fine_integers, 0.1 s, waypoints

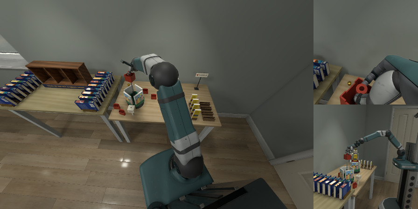R 796 120 378, 31 49 -81, 86 -51 2, 8, tips 16 30 124, 15 61 125, 6 44 63. Base. Head -19 50. Camera 13 148 873, 60 -21 -77, -32 -95 0
79637,11990,37838,-23808,-13620,-7783,833,1570,2958,12393,1539,6138,12503,637,4442,6259,0,0,0,-3272,8784

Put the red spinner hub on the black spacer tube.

79603,11902,32514,-23843,-13605,-7791,0,1648,4709,11802,1799,4427,11894,634,4445,6252,-104,0,2,-3398,8784
